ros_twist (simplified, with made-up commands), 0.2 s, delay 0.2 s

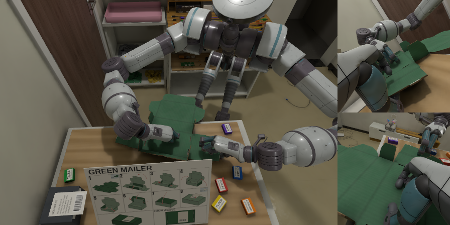R 675 -131 20, -29 -8 -95, -27 96 0, 27, tips 25 26 133, 25 91 135, 9 55 93. L 667 81 36, 5 -49 -87, -9 86 -49, 27, tips 24 -25 134, 25 -91 135, 8 -54 93. Base. Camera 1091 73 818, -56 -24 -79, -40 91 1

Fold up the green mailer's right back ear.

right_twist: {linear: {x: -0.001, y: 0.001, z: -0.036}, angular: {x: 0.01, y: 0.01, z: 0.00}}
right_gripper: {position: 0.027}
right_thumb: {thumb_x: 0.000, thumb_y: 0.000, thumb_z: 0.000}
right_index: {index_x: 0.001, index_y: 0.007, index_z: 0.001}
right_middle: {middle_x: 0.000, middle_y: 0.000, middle_z: 0.000}
left_twist: {linear: {x: 0.000, y: -0.016, z: 0.059}, angular: {x: 0.00, y: 0.00, z: 0.00}}
left_gripper: {position: 0.027}
left_thumb: {thumb_x: 0.000, thumb_y: 0.000, thumb_z: 0.000}
left_index: {index_x: 0.000, index_y: 0.000, index_z: 0.000}
left_middle: {middle_x: 0.000, middle_y: 0.000, middle_z: 0.000}
cmd_vel: {linear: {x: 0.000, y: 0.000}, angular: {z: 0.00}}
